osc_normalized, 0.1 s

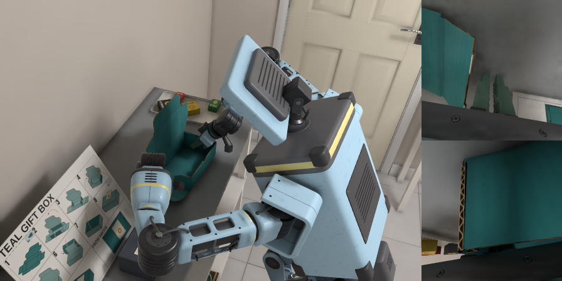R 513 -112 884, 64 0 -77, -5 100 -5, 13. L 478 243 890, 10 -9 -99, -6 99 -9, 8. Base. Camera -81 1048 1975, 32 -70 -63, -89 -45 5

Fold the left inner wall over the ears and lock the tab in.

[0.000, 0.000, 0.000, 0.000, 0.000, 0.000, 0.76, 0.003, -0.047, 0.039, -0.035, -0.002, 0.001, 0.59, 0.000, 0.000, 0.000]
